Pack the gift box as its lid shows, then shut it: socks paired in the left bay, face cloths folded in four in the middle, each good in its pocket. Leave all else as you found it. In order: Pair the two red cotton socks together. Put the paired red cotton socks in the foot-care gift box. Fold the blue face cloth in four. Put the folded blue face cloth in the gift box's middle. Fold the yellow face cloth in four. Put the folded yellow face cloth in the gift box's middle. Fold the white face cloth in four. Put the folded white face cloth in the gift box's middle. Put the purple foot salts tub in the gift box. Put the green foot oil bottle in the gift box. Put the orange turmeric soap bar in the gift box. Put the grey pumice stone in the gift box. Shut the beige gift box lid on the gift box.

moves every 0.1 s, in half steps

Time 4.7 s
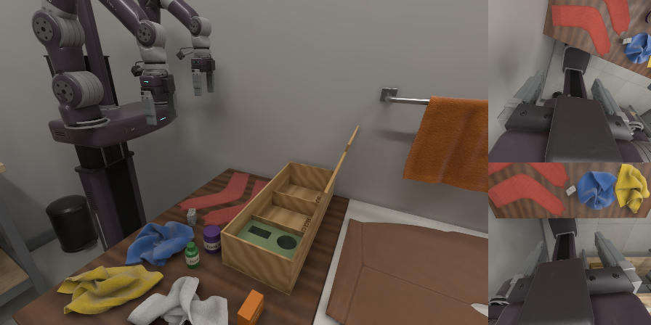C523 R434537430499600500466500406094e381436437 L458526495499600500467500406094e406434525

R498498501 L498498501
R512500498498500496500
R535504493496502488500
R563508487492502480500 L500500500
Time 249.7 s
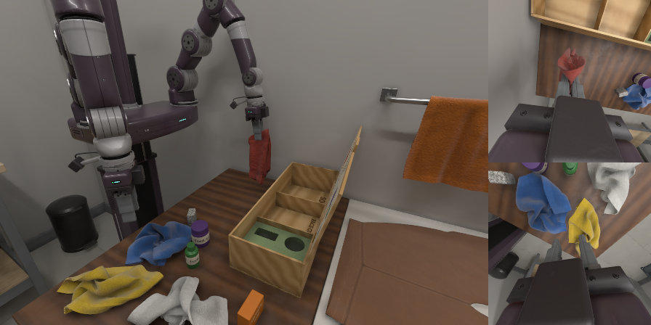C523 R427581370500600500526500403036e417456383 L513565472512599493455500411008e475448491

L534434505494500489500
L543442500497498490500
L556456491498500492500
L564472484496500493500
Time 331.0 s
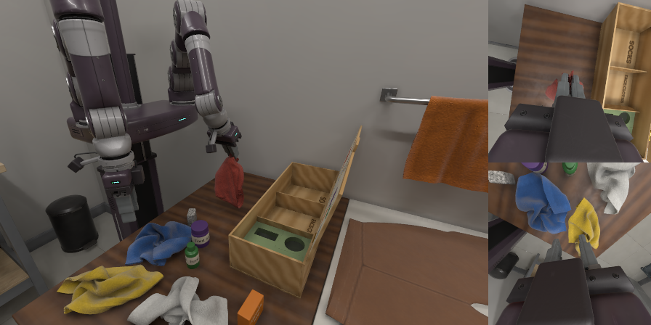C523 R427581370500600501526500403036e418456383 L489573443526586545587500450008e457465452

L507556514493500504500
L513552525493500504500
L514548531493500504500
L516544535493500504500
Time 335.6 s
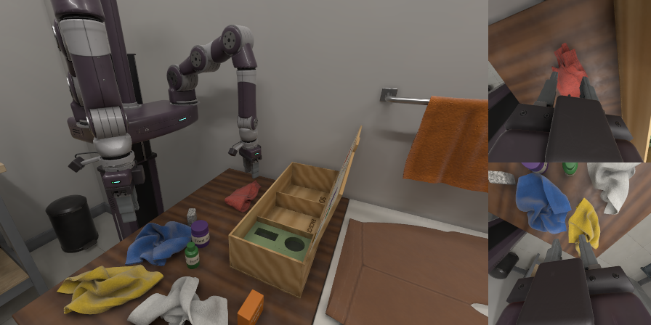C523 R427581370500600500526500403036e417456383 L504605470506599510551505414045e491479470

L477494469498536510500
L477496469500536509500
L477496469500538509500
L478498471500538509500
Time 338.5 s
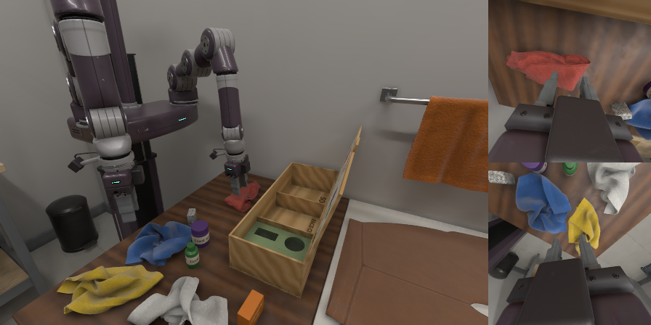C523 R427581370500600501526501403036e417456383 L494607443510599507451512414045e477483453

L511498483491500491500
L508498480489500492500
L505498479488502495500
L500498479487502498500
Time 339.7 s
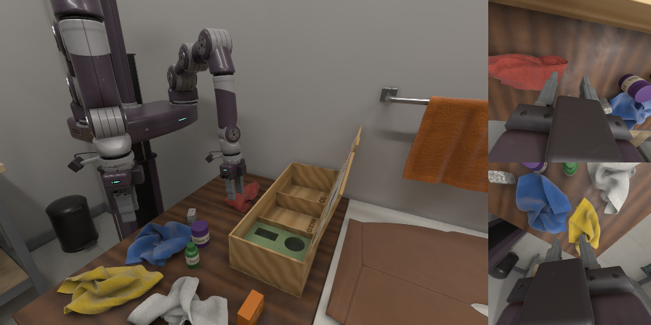C523 R427581370500600500526500403036e417456383 L489608433506599491450495414045e475483452

L480504517506500508500
Re500500500 L483502523508500507500e498504501
L490502523512500505500e494502505
Re497504506 L491502530513500502500e491506509
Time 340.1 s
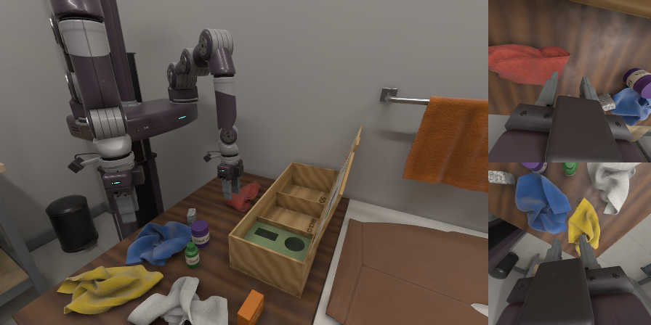C523 R427581370500600501526501403036e417456383 L485610436502600494450496414045e476484451

Re502498499 L497494533515500499500e490498507
Re506500495 L503494532515498494500e489498506
Re504502498 L509498529514498493500e493502504
Re504500498 L508498519508500494500e496502500
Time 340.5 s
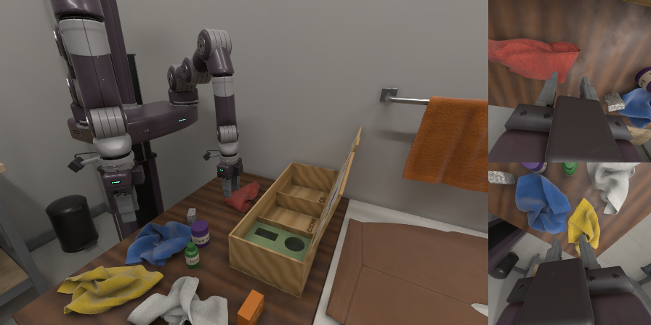C523 R427581370500600500526500403036e417456383 L485609440503600502450503413045e474483452

Re504500498 L506500515506500495500e498504501
Re504500498 L507498512504500495500e496502502
Re504502498 L507498510504498495500e496502502
Re504502498 L505498506503498496500e497502504
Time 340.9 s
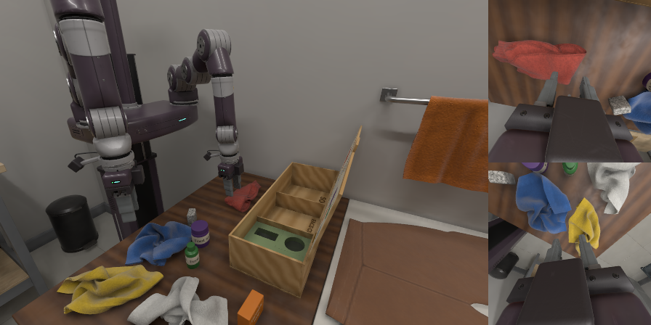C523 R427581370500600500526500403036e418456383 L487609443507600507450509414045e474484452

Re502500499 L503498505501500497500e497502504
Re502500499 Le497502504
hold
hold
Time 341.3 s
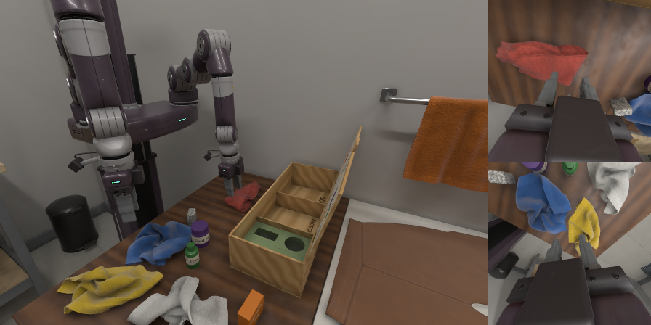C523 R427581370500600500526500403036e417456383 L488609443508599507451511414045e474484452

hold
hold
L497500504
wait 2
L498502505500500500503
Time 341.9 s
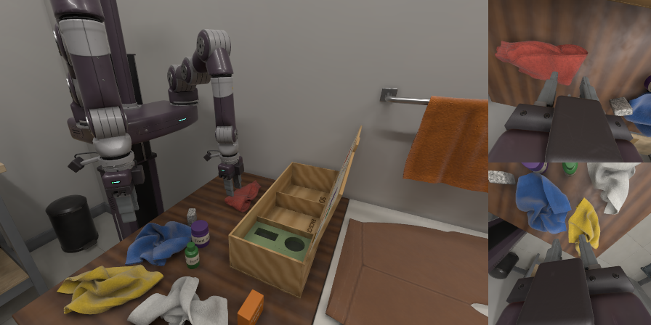C523 R427581370500600501526500403036e417456383 L488609443508599507451511414045e474484452

L499510503499500498500
L498520501499500498504
L496532502497500499500
L496542502
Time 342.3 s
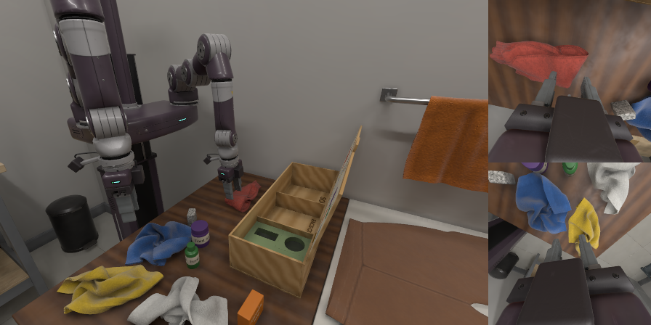C523 R427581370500600501526500403036e417456383 L487613443509599507451510414050e474488450

L499546503499500498500
L500544500
L498534501
L499522503
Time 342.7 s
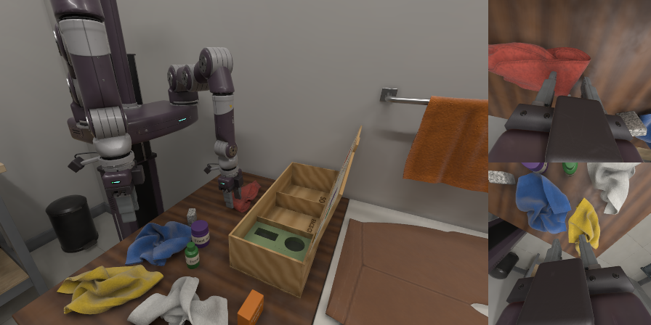C523 R427581370500600500526500403036e417456383 L487623443509599507451511413050e475496448

L501510502
hold
hold
hold
L499500503
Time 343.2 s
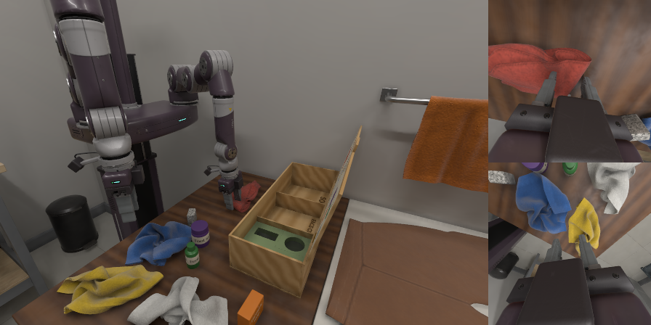C523 R427581370500600501526500403036e417456383 L487624443510599507451511413050e475498448

L499502503
hold
hold
hold
L500500504498500501493
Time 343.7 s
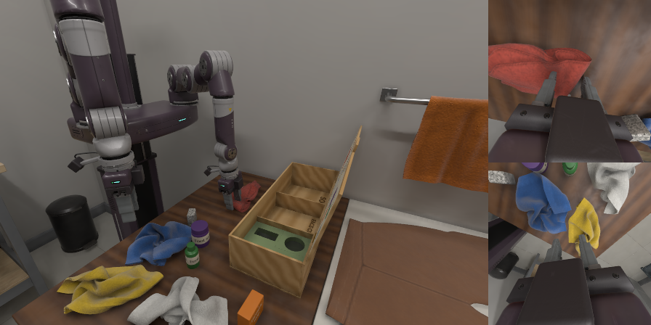C523 R427581370500600501526500403036e417456383 L487624443510599507451511414050e475498448

L503500505
L505500509500500500487
L503500510
L503500510499500498490
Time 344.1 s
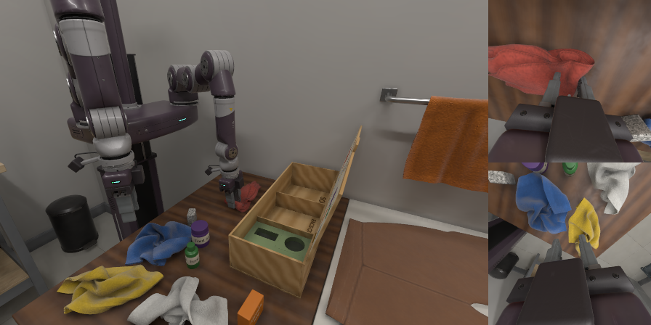C523 R427581370500600501526500403036e417456383 L488624445510599507451511414035e476498449

L503500510497500499490
L503500510498500501494
L504502512
L504502512500500500492
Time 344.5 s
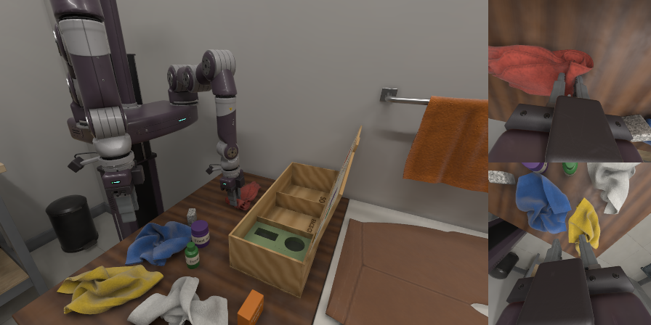C523 R427581370500600501526500403036e417456383 L489624446510599506451510413021e477497450

L504500512
L503500510500500500493
L503502510
L503502510
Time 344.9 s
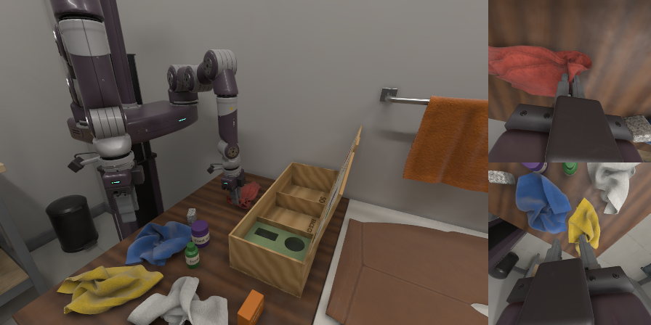C523 R427581370500600501526501403036e417456383 L490624447510599506451510413009e478497450

hold
L498502505
hold
hold
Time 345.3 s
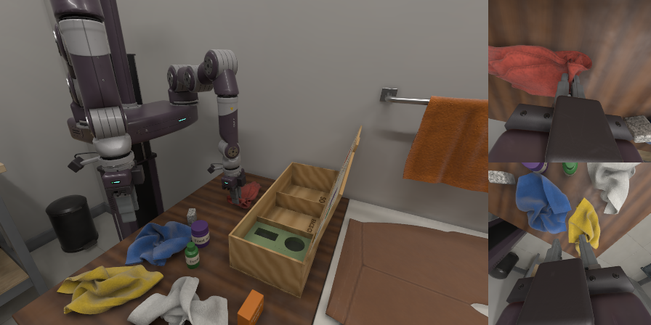C523 R427581370500600501526500403036e417456383 L490624448510599506451510413009e479497451

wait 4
L500504504
hold
L498502505
hold
hold
hold
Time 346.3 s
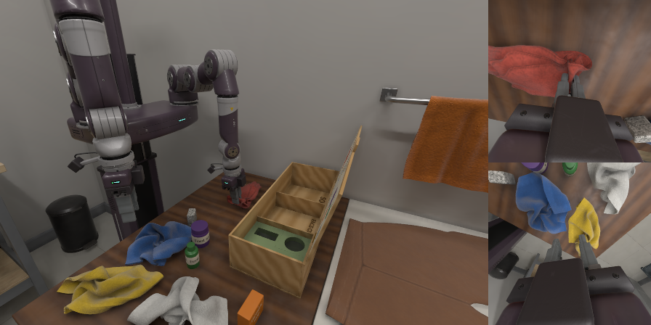C523 R427581370500600501526500403036e417456383 L490624448510599506451510413009e479497451

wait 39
L499498503
hold
hold
hold
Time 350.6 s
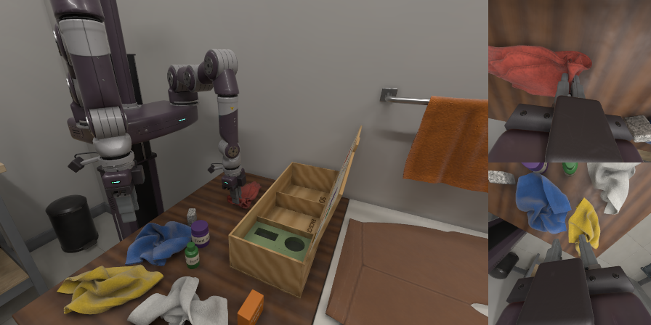C523 R427581370500600501526500403036e417456383 L490624448510599506451510413009e479497451

L499498503
hold
hold
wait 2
L499500503500500500497
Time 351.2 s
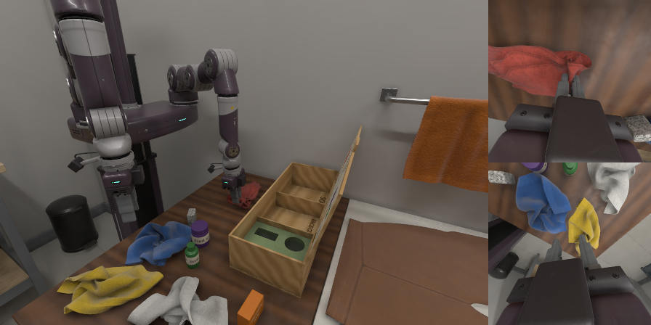C523 R427581370500600501526500403036e417456383 L490623448510599506451510413009e479497451

L499500503500500500497
hold
hold
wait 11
Re502500499 Le494504510
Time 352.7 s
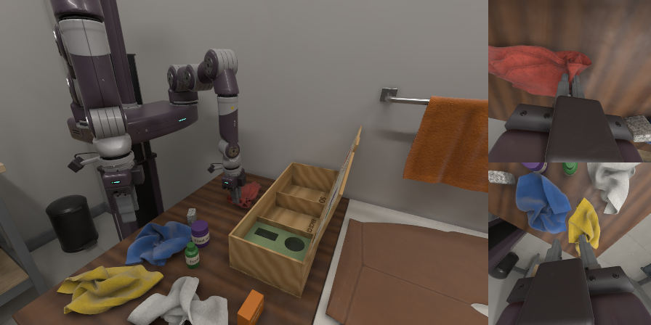C523 R427581370500600501526500403036e417456383 L490623447510599507451511413008e479497450

Re502502499 Le491504514
Re502502504 Le489504517
Le507500496
L499500503e504502498
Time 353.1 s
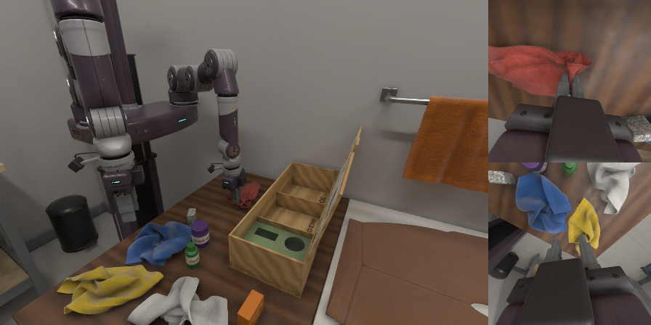C523 R427581370500600500526500403036e417456384 L490623448510599507451511413008e479497451

Le479508529
Re503500496 Le476510535
Re500502500 Le471510540
Re500500500 Le468512546
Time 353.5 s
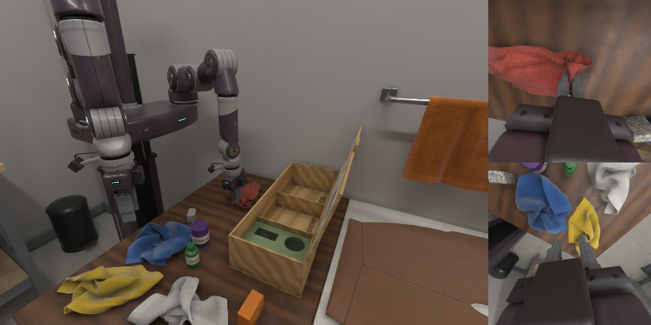C523 R427581370500600501526501403036e418456383 L490623447510599507451511413008e479497451

Re500500500 Le462514552
Re500500500 Le456516559
Re500500500 L501500502e451520566
Re500500500 Le445522576
Re500500500 Le436526585
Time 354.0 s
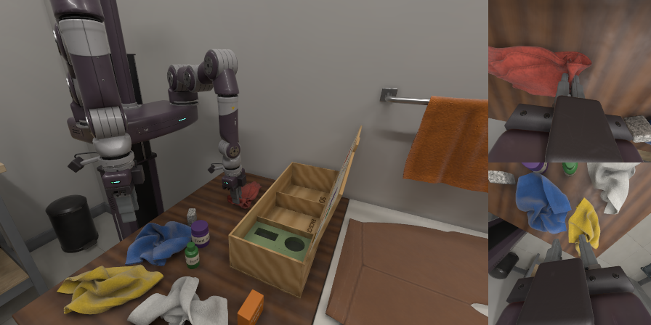C523 R427581370500600501526500403036e418456383 L490624447510599507451511413008e479497451

Re500500500 L501496506e432526594
Re500500500 L504488512497500499500e437514596
Re500500500 L508474519495498498500e444500600
Re500500500 L514458527495498498500e448482607
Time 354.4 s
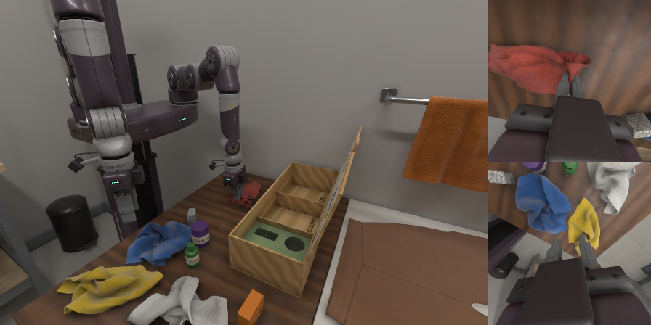C523 R427581370500600501526501403036e418456383 L492620449510599505452509413008e480494452

Re500500500 L517446532492496497500e448468611
Re500500500 L518442534e445464615
Re500500500 L519440535495498498500e439466616
Re500500500 L518442534495498498500e434470616
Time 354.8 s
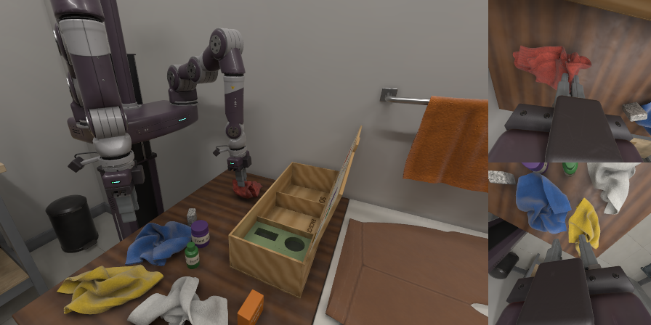C523 R427581370500600501526501403036e418456383 L496607456512599500454506412008e483482460

Re500500500 L518444534e426474618
Re500500500 L518444534497500499500e422478618
Re500500500 L519446535496500500500e425476611
Re500500500 L519446535496500500500e428476603
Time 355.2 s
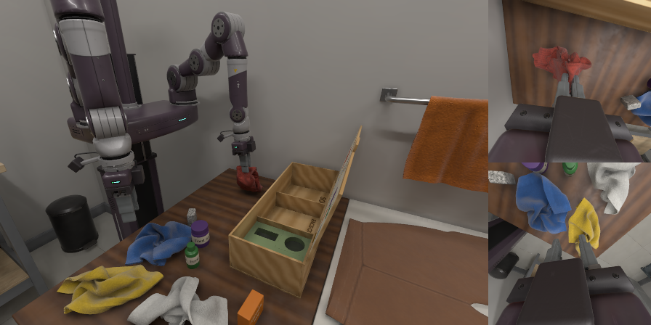C523 R427581370500600501526501403036e417456383 L500595462512599497454503411008e484470470

Re500500500 L518446534497500499500e431476593
Re500500500 L517446532497500499500e437474583
Re500500500 L516446530497498499500e446472574
Re500500500 L515444528497498499500e450468564
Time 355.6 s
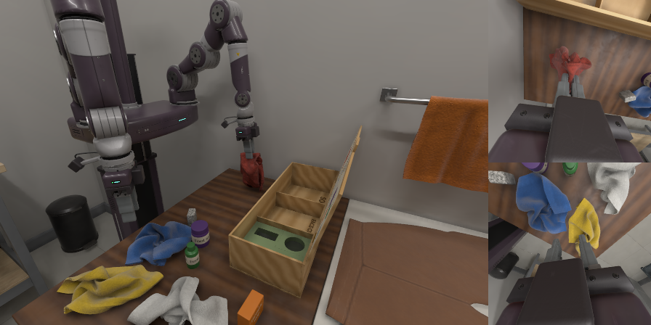C523 R427581370500600501526501403036e417456383 L504583468513599494454500411008e482459480

Re500500500 L516442526497500499500e449468558
Re500500500 L513440520499500498500e446468551
Re500502500 L513436516e440470545
Re502500499 L510434511504500498500e439472539
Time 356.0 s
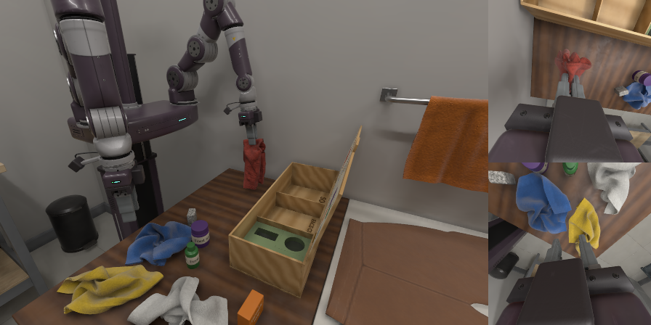C523 R427581370500600501526501403036e418456383 L507569471514598490454497411008e476449489

L511434508e439472534
L508432507505498497500e439476530
L511430508507498496500e440480527
L513430507e442482523
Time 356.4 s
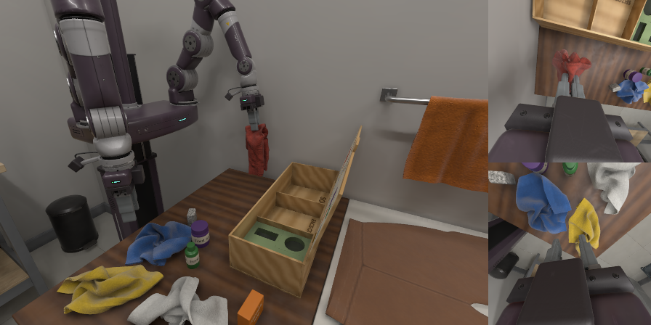C523 R427581370500600500526500403036e417456383 L509557473516598486454495412008e466441496

L512430505510498497500e445486520
L514418504512498496500e438484524
L514402506511498494500e431480527
L515394508e425478530
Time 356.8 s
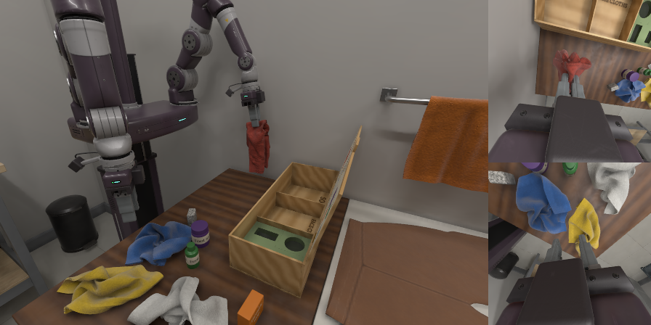C523 R427581370500600500526500403036e418456383 L510554473516598485453494412008e464440498

L516384510e420476533
Le420474533
L516382510e418474534
Le418474534
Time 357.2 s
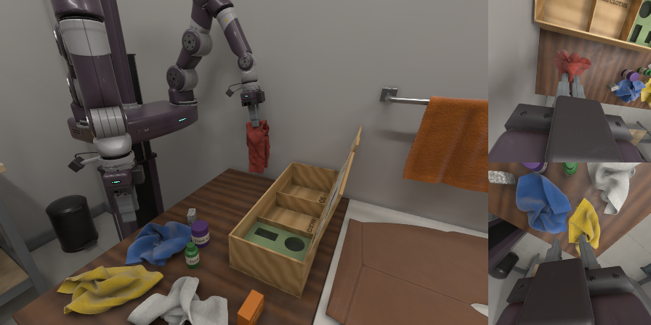C523 R427581370500600500526500403036e418456383 L510554473516598485453494412008e464440498

Le418474534
Le418474534
Le418474534
Le418474534
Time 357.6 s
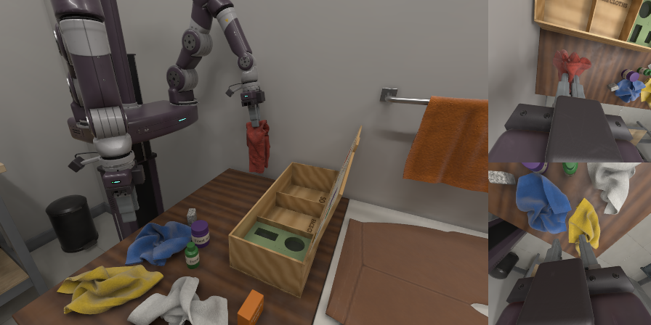C523 R427581370500600500526500403036e418456383 L510554473516598485453494412008e464440498

L498498501500500500500
hold
hold
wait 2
L501498497497500504500
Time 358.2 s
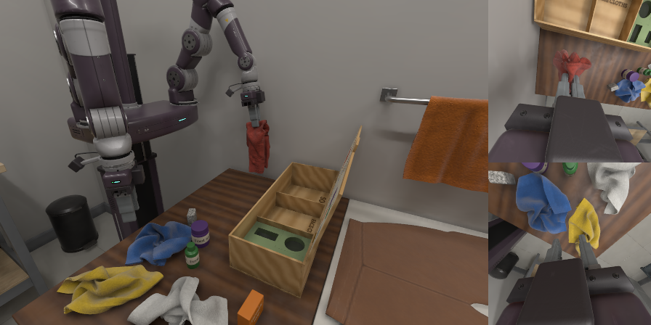C523 R427581370500600500526500403036e418456383 L510554473516598485453494412008e464440498

L504496491497500508500
L509496486496502514500
L511494483494502514500
L510494485493502513500
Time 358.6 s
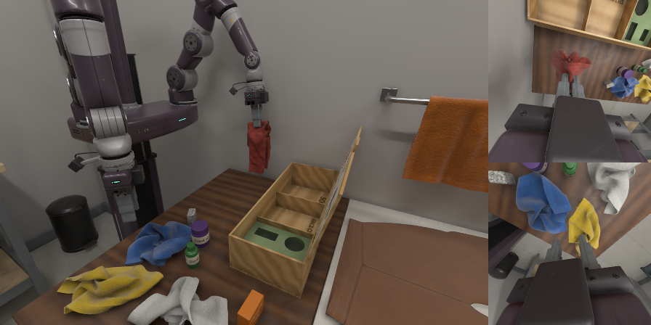C523 R427581370500600500526500403036e418456383 L512553470508598482454488412008e467441497

L506496490496502509500
hold
hold
hold
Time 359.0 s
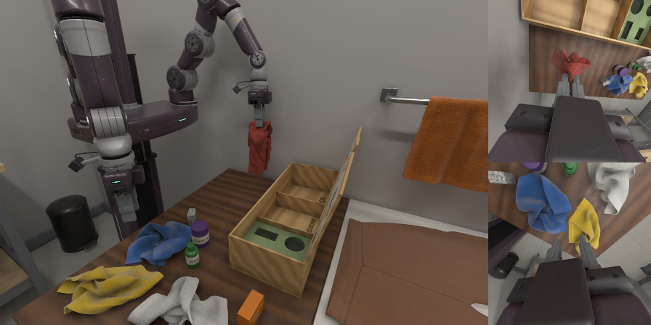C523 R427581370500600500526500403036e417456383 L513553468504598481453485413008e469442497

hold
L498498501
hold
hold
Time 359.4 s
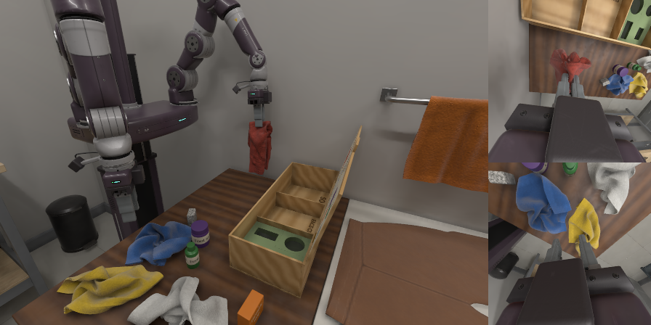C523 R427581370500600500526500403036e418456383 L512553468504598481453485413008e469442497

hold
hold
hold
hold
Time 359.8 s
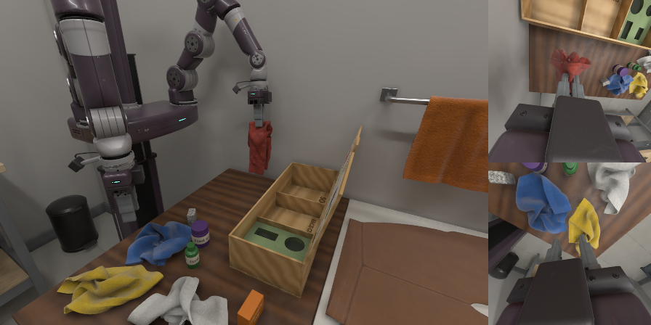C523 R427581370500600500526500403036e418456383 L512553468504598481453485413008e469442497

hold
hold
L498496501495500498500
L496492500490500494500
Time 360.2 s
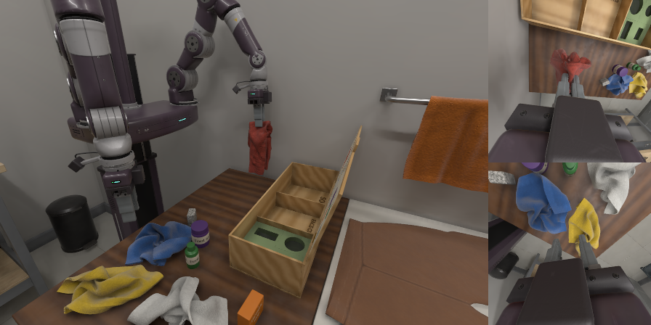C523 R427581370500600500526500403036e418456383 L512553468504598479453484413008e469442497

L494488501487500489500
L493484499485502485500
L493482499484502486500
L494484501484502486500
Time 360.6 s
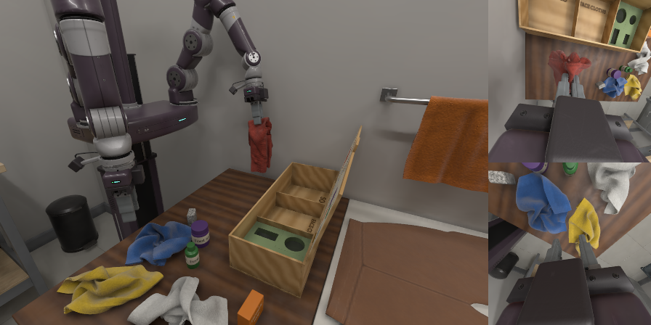C523 R427581370500600500526500403036e418456383 L511550468513594470451480415008e465440500

L496484502484500483500
L496484502486500482500
Re500500500 L498484501487500480500e481490510
L495486503488500477500e492482506
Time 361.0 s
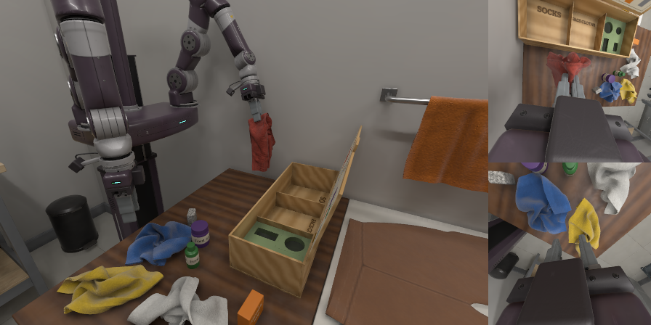C523 R427581370500600501526501403036e417456384 L511547467524589460448477418008e460438503

Re505496493 L498484505491498478500e478492509
L500486504492500480500
L499486503491498478500
L497488506493496479500
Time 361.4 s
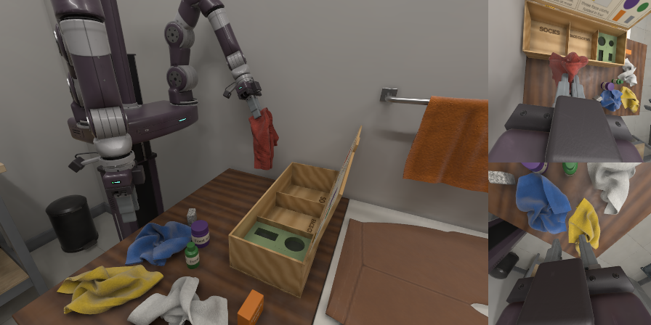C523 R427581370500600501526501403036e417456383 L512544468538581455446481418008e454438506

L503486505499494480500e473504505
Re502500499 L507484505501492481500e472504503
L507484505503490480500e471504504
Re501500502 L508484507505490479500e469508505
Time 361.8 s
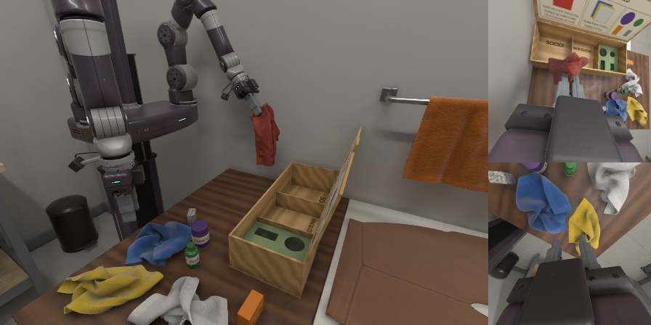C523 R427581370500600500526500403036e418456383 L513541469552575458448489415008e448439507

L511484508507488483500e474506502
Re500500500 L515484508508488489500e480506501
L514488506509490495500e490504498
L513492502509494500500
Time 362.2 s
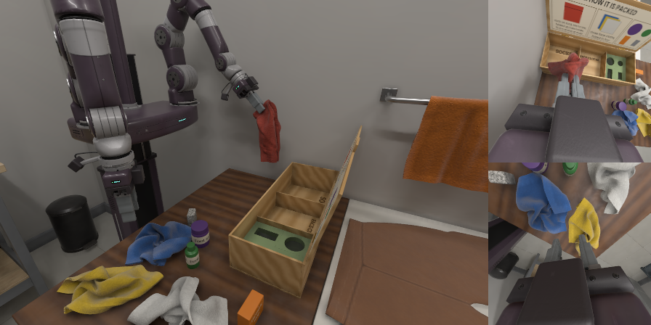C523 R427581370500600500526500403036e417456383 L516538470561572467454498411008e444440507

L507496501505496502500
hold
hold
hold
